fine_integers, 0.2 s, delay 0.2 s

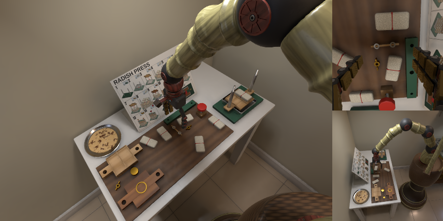R 554 342 105, 0 0 -100, 81 58 0, 101. Camera 47 335 801, 62 6 -78, -1 -100 -8
55352,34243,10454,14379,27931,-21,10053

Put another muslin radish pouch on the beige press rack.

52763,40186,7617,14396,27965,101,10055
